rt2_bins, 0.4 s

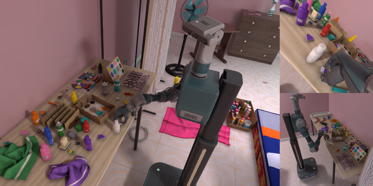R 432 -2 21, -1 1 -100, 97 24 0, 17, tips 15 25 124, 15 69 125, 6 44 75, -10 40 66, -21 39 60. Base. Camera 83 851 988, 22 -76 -61, -94 -34 9

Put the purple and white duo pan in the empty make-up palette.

0 128 128 120 128 128 128 210 128 128 128 128 128 128 128 128 128 128 128 128 128 128 128 128 128 128
